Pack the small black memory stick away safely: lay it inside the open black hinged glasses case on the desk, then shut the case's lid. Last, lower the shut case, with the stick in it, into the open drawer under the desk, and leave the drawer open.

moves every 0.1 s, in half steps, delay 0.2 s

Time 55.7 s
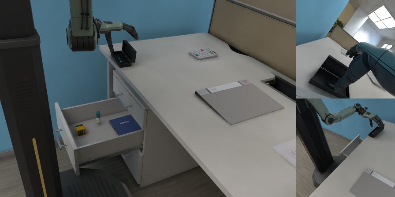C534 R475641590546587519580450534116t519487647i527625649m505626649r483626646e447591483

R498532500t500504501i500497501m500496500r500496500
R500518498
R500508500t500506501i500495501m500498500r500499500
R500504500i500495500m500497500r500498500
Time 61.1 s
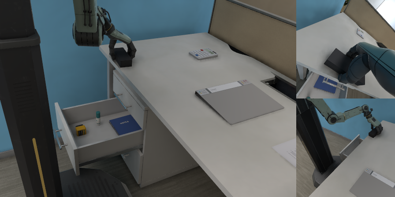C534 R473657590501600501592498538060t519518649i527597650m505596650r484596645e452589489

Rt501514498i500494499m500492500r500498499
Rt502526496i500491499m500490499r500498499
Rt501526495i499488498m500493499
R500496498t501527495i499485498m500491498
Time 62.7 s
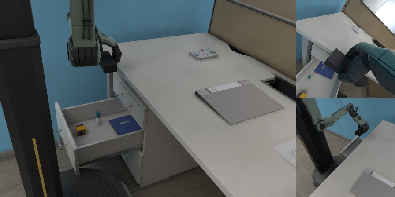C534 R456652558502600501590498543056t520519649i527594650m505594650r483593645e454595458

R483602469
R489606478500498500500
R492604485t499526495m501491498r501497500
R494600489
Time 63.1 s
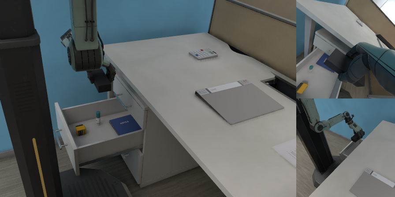C534 R451677547502600501589498545056t520519649i527594650m505594650r483593645e455595454

R495592491
R497584491500498502500
R497564493
R497544495
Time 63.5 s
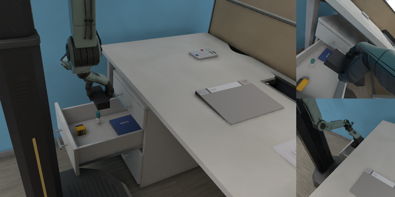C534 R449699545502600501589498546056t519519649i528594650m506594650r484593646e451594463

R498522498
R500506498
hold
hold
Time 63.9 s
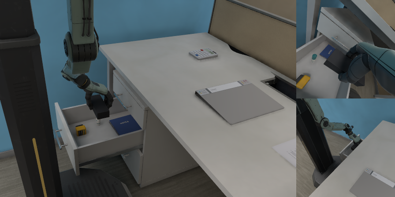C534 R449708544501600501589499546056t519519649i528594650m506594650r484593646e449594467

hold
R500504502
R500514500e500514502
R500524500e500530498
R500536498e500538498
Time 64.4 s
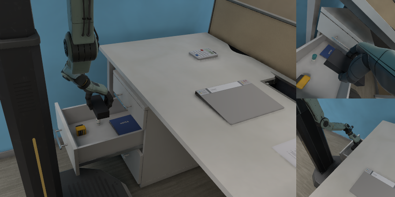C534 R449708544501600501589499546056t519519649i528594650m506594650r484593646e449595468

R500544500e497538506
R500548500e496538510
R500544500e497538506
R500540500e500540502
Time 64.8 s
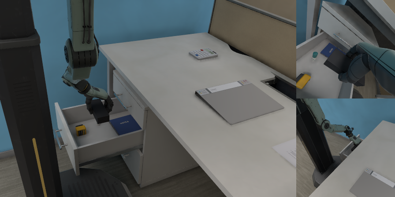C534 R449717544501600501589499546056t519519649i528594650m506594650r484593646e449603469

R500538500e500540500
R500536500e500540498
R500538500e500540498
R500536500e500540498
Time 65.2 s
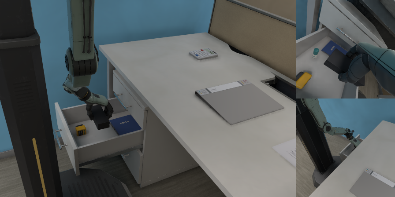C534 R449726544501600501589499546056t519519649i528594650m506594650r484593646e448612469

R500538500e500540500
R500538500e500540498
R500538500e500540498
R500538500e500540500
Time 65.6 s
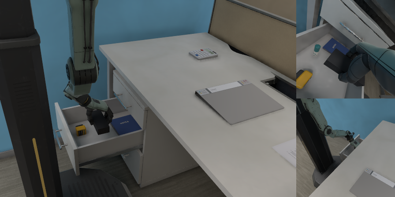C534 R449735544501600501589499546056t519519649i528594650m506594650r484593646e449621469

R500538498e500540500
R500538500e500540498
R500538500e500540498
R500538500e500540500
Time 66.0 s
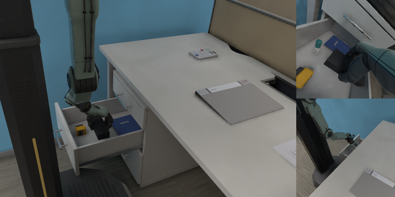C534 R449743544501600501589499546056t519519649i528594650m506594650r484593646e449627469

R500538500e500540498
R500536500e501542496
R500530500e504542490
R500520498e504534490
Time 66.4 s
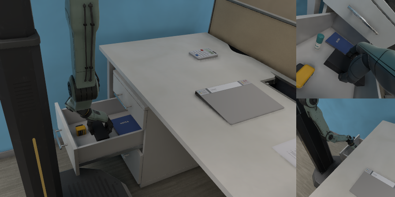C534 R449752544501600501589499546056t519519649i528594650m506594650r484593646e449638468

R500508500e503516494
hold
hold
hold
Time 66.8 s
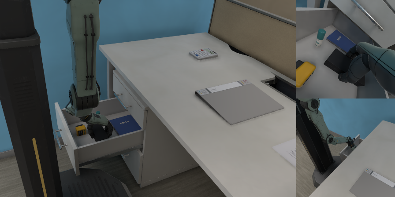C534 R449756544501600501589499546056t519519649i528594650m506594650r484593646e449643467

hold
R502514500
R502528500
R502532498
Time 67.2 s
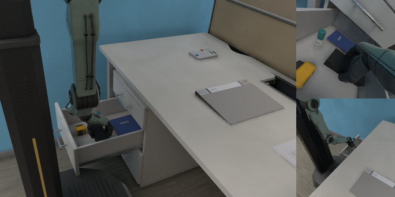C534 R449756544501600501589499546056t519519649i528594650m506594650r484593646e449642468

R500530500
R500526500
R500520500
Rt501526495i499486498
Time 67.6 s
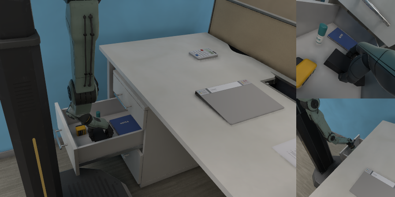C534 R449763544501600501589499546056t519519649i528594650m506594650r484593646e445641476

R500502500
R500504498
hold
hold
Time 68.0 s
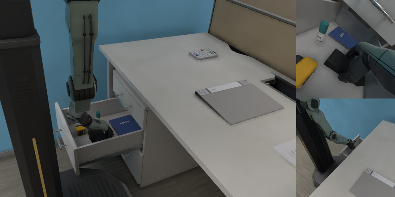C534 R449765545501600501589499546056t519519649i527594650m505594650r484593646e445640478

R500502498t501520497i500489499m500493499r500497499
R500500500t500507500i500496500m500497500r500499500
Rt500499500i500501500m500501500r500501500
hold
Ri500501500m500501500r500501500
R500498498t500501500r500501500
R500480500t500498500i500503500m500503500r500503500
R500462500
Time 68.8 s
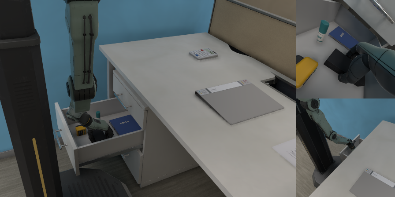C534 R449765545501600501589499546061t519516649i527596650m505596650r484595646e445641477

R500448500t500494500i500505500m500505500r500506500
R500442498t500492500i500507500m500507500r500508500
R500436500t500491500i500509500m500510500r500510500
R500428500t500490500i500510500m500511500r500510500
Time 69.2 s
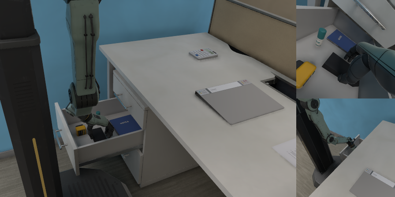C534 R449754545501600501589499546071t519511649i527601650m505601650r484601646e450643466

R500420500i500506500m500507500r500507500
R500414500m500503500
R500408500
R500414500
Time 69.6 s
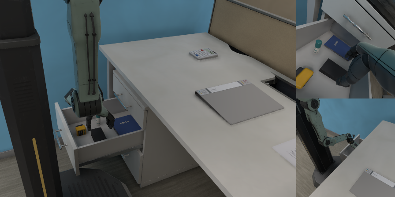C534 R449737545501600501589499546090t519502649i527610650m505611650r484611646e455643455

R500428500
R500444502
R502460500
R500478500
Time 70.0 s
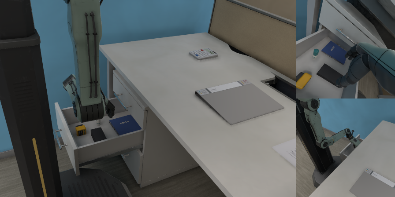C534 R449720545501600501589499546091t519501649i527610650m505611650r484611646e457643450

R500492500
hold
hold
hold
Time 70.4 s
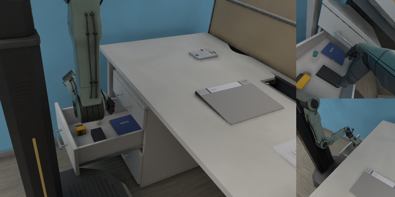C534 R449717545501600501589499546091t519501649i527610650m505611650r484611646e457643449

hold
hold
hold
hold
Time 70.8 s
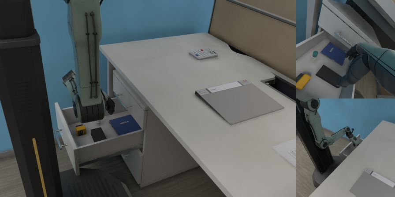C534 R449717545501600501589499546091t519501649i527610650m505611650r484611646e457643449

hold
hold
